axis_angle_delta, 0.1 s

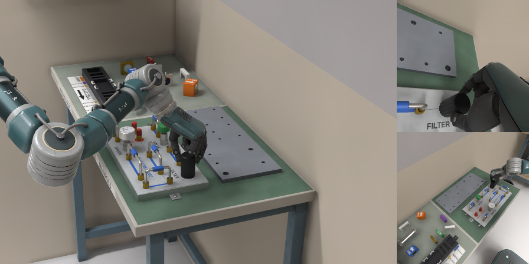R 541 -287 59, -1 0 -100, 87 -48 -1, 17, tips 15 23 124, 16 66 125, 6 45 62, -10 43 56, -22 41 51. Base. Camera 9 -1581 840, 35 82 -45, 92 -38 2

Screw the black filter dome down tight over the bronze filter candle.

position: -0.1 0.0 0.1; rotation: 0.13 -0.14 -0.98 0.6; gripper: 1.7; thumb: 0.1 -0.1 0.0; index: 0.1 0.1 0.0; middle: 0.0 0.0 0.0; ring: 0.0 0.0 0.0; little: 0.0 0.0 0.0
base: 0.0 0.0 0.0
